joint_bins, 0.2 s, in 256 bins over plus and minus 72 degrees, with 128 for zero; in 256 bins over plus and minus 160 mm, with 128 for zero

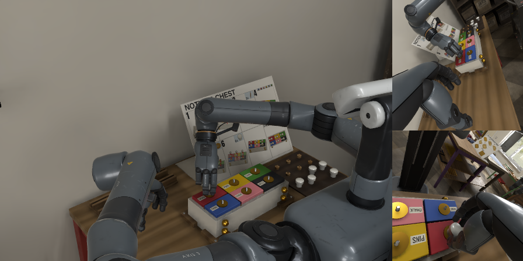R joints 83 32 -69 69 125 -92 -90, 553 5 119, 0 1 -100, -80 60 0, 29, tips 17 24 124, 26 70 124, 6 70 125, -13 40 66. L joints 91 116 -83 136 125 -51 -28, 439 261 208, 1 0 -100, -52 85 0, 66, tips 17 -6 124, 27 -88 125, 6 -88 125, -13 -40 67. Torso joints 587. Base. Camera -333 623 936, 73 -47 -50, -54 -84 0

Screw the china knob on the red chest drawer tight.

128 127 128 127 128 127 127 77 128 128 128 128 128 128 128 128 128 128 128 128 128 128 128 127 128 128 127 175 128 128 128 128 128 128 128 128 128 128 128 128 128 128 128 128
